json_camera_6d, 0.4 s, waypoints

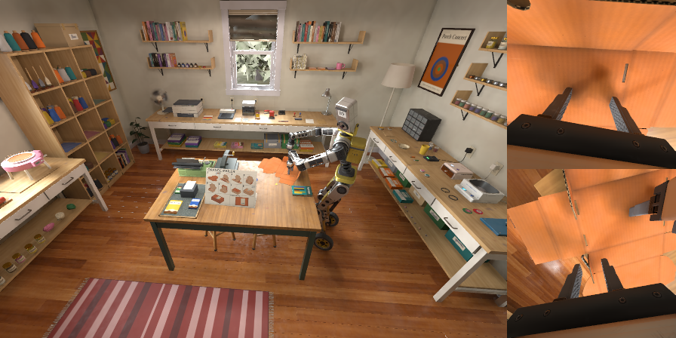R 380 -148 2228, -5 88 47, -39 42 -82, 36. L 372 25 2127, -1 82 57, -54 47 -69, 69. Base. Camera 1234, 0 -83 -56
{"right": {"position": [0.380, -0.148, 2.228], "rotation": [0.920, 0.223, -0.322, -0.389, 0.420, -0.820], "gripper": 0.036}, "left": {"position": [0.372, 0.025, 2.127], "rotation": [0.839, 0.315, -0.443, -0.544, 0.472, -0.694], "gripper": 0.069}, "base": [0.000, 0.000, 0.000]}

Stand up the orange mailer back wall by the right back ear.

{"right": {"position": [0.345, -0.155, 2.242], "rotation": [0.921, 0.224, -0.319, -0.390, 0.515, -0.764], "gripper": 0.036}, "left": {"position": [0.372, 0.037, 2.134], "rotation": [0.838, 0.317, -0.444, -0.545, 0.473, -0.692], "gripper": 0.070}, "base": [0.000, 0.000, 0.000]}
